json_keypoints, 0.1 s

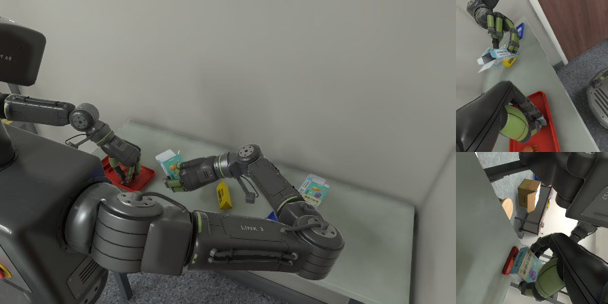R 389 -79 90, 36 80 -48, -91 41 0, 51, tips 15 13 124, 24 79 125, 6 80 126, -10 43 56, -22 42 51. L 374 95 19, 1 -1 -100, -14 99 -2, 0, tips 15 -30 124, 22 -45 124, 5 -43 124, -10 -41 58, -22 -40 53. Base. Camera -195 -481 773, 70 31 -65, 42 -91 1
{"right": {"points": [346.5, -175.5, 147.2, 421.8, -93.6, 89.8, 356.8, -64.8, 89.8], "thumb": [14.7, 13.4, 124.4], "index": [23.5, 79.3, 125.5], "middle": [6.2, 79.6, 125.6], "ring": [-9.8, 42.7, 56.0], "little": [-21.9, 42.0, 50.9]}, "left": {"points": [372.4, 96.4, 138.6, 372.5, 104.6, 18.5, 375.4, 84.8, 18.8], "thumb": [15.1, -29.5, 123.9], "index": [22.2, -44.7, 123.7], "middle": [5.2, -43.2, 123.6], "ring": [-9.8, -40.6, 58.0], "little": [-21.6, -40.5, 52.7]}, "base": [0.0, 0.0, 0.000]}

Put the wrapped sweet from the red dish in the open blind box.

{"right": {"points": [347.2, -176.0, 146.8, 415.6, -91.0, 89.4, 364.3, -68.2, 89.5], "thumb": [15.4, 31.4, 121.5], "index": [22.8, 70.3, 124.5], "middle": [5.7, 71.4, 124.2], "ring": [-10.0, 42.5, 56.0], "little": [-21.5, 42.0, 50.7]}, "left": {"points": [372.9, 95.0, 143.5, 372.9, 102.4, 23.3, 375.7, 82.6, 23.8], "thumb": [16.2, -39.4, 121.5], "index": [21.5, -42.3, 122.8], "middle": [5.2, -41.4, 122.6], "ring": [-9.8, -41.6, 56.0], "little": [-21.3, -40.7, 51.9]}, "base": [0.1, 0.0, 0.000]}
